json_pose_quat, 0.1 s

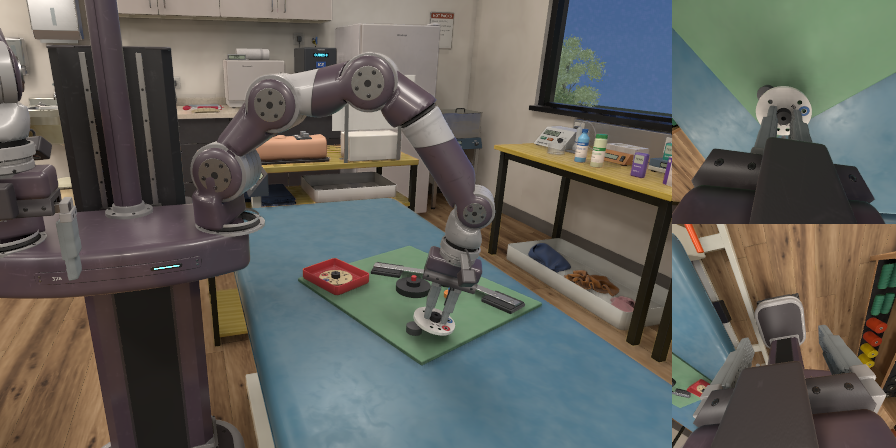R 342 -74 276, 0 0 -100, 0 -100 0, 94. L 239 548 63, -15 -15 -98, 51 84 -21, 21. Base. Camera 943 119 518, -90 29 -33, 30 95 1
{"right": {"position": [0.342, -0.074, 0.276], "rotation": [0.001, 1.000, 0.000, -0.001], "gripper": 0.094}, "left": {"position": [0.239, 0.548, 0.063], "rotation": [0.054, -0.270, -0.957, 0.094], "gripper": 0.021}, "base": [0.000, 0.000, 0.000]}

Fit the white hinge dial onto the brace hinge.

{"right": {"position": [0.342, -0.075, 0.276], "rotation": [0.000, 1.000, 0.000, 0.000]}, "left": {"position": [0.222, 0.560, 0.091], "rotation": [0.039, -0.383, -0.918, 0.093], "gripper": 0.013}}
